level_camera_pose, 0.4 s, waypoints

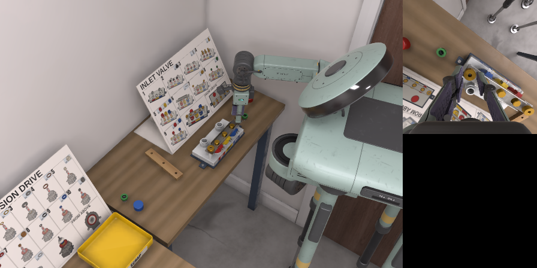R 160 1315 1267, 0 100 0, -2 0 -100, 27. Base. Camera 2178, 1 75 66, 100 -2 0
R540829567500600500498500400027 B500500500

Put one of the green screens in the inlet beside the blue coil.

R541824569500600500507500400039
